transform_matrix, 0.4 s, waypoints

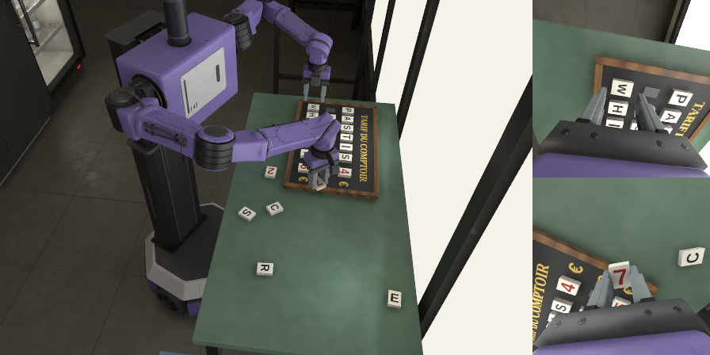R 510 41 883, 0 0 -100, -47 -88 0, 32. L 295 409 892, 0 0 -100, 91 40 0, 51. Base. Camera 896 -861 1896, -37 59 -72, 84 54 1
right matrix: 0.882 -0.472 -0.001 0.510 -0.472 -0.882 -0.003 0.041 0.001 0.003 -1.000 0.883; gripper: 0.032
left matrix: -0.404 0.915 -0.001 0.295 0.915 0.404 0.001 0.409 0.001 -0.001 -1.000 0.892; gripper: 0.051
base: 0.000 0.000 0.000

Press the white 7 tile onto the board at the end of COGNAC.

right matrix: 0.988 0.152 0.000 0.494 0.152 -0.988 0.005 0.109 0.001 -0.005 -1.000 0.875; gripper: 0.000
left matrix: -0.403 0.915 0.003 0.294 0.915 0.403 -0.004 0.409 -0.005 0.001 -1.000 0.891
base: 0.000 0.000 0.001
